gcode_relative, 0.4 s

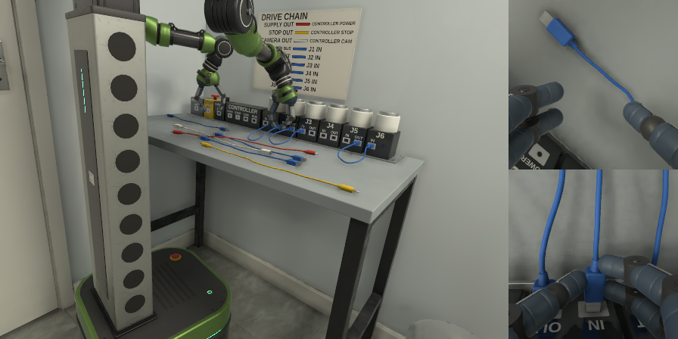R 455 -113 870, 1 12 -99, -32 94 11, 8, tips 0 -13 144, 12 12 145, -12 14 146. L 315 138 902, 16 -8 -98, -75 63 -17, 47, tips 0 33 146, 12 -31 147, -12 -31 147. Base. Camera -381 -884 1062, 65 69 -32, 74 -66 8

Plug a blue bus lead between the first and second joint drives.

T1 G91 G1 X3.5 Y0.4 Z-0.5 A0.0 B0.0 C0.0 S0.0
